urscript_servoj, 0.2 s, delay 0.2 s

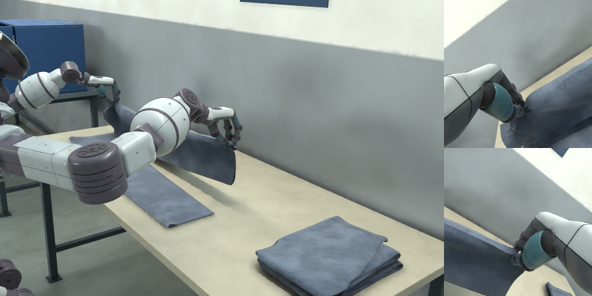R joints 147 78 -101 115 53 -50 52, 797 -423 236, 43 -1 -90, 90 -1 43, 0, tips 22 45 154, 30 65 156, 6 64 154. L joints 68 66 -9 109 56 -60 20, 799 476 185, 42 -4 -91, -91 7 -42, 0, tips 21 -46 154, 31 -63 155, 6 -62 154. Torso joints 279. Base. Camera -172 -1633 733, 58 75 -32, 80 -60 3
servoj([2.5716, 1.3677, -1.7621, 2.0023, 0.9317, -0.8699, 0.8997]) # right
rq_move(255) # right
set_thumb([0.022, 0.045, 0.154]) # right
set_index([0.030, 0.065, 0.156]) # right
set_middle([0.006, 0.064, 0.154]) # right
servoj([1.1783, 1.1455, -0.1595, 1.9103, 0.9830, -1.0549, 0.3578]) # left
rq_move(255) # left
set_thumb([0.021, -0.046, 0.154]) # left
set_index([0.031, -0.063, 0.155]) # left
set_middle([0.006, -0.062, 0.154]) # left
set_torso([0.279])
set_base([0.000, 0.000, 0.0000])

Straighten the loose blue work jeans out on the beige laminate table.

servoj([2.5723, 1.3689, -1.7617, 2.0016, 0.9348, -0.8713, 0.8968]) # right
set_thumb([0.026, 0.081, 0.138]) # right
set_index([0.028, 0.038, 0.143]) # right
set_middle([0.007, 0.054, 0.149]) # right
servoj([1.1782, 1.1477, -0.1592, 1.9089, 0.9857, -1.0556, 0.3543]) # left
set_thumb([0.026, -0.081, 0.138]) # left
set_index([0.029, -0.039, 0.144]) # left
set_middle([0.007, -0.053, 0.149]) # left
set_base([0.000, 0.000, -0.0003])
